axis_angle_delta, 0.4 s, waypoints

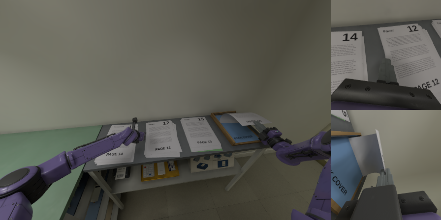R 551 -650 1032, 100 -6 2, -2 1 100, 2. L 659 65 932, 64 -27 -72, -39 -92 0, 0. Base. Camera 137 -13 1511, 80 -12 -59, -15 -99 0

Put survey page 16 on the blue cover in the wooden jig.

right position: -6.4 0.1 -12.7; rotation: 0.15 0.99 0.05 4.8; gripper: 0.0
left position: 0.0 0.0 0.0
base: 0.0 0.0 0.0
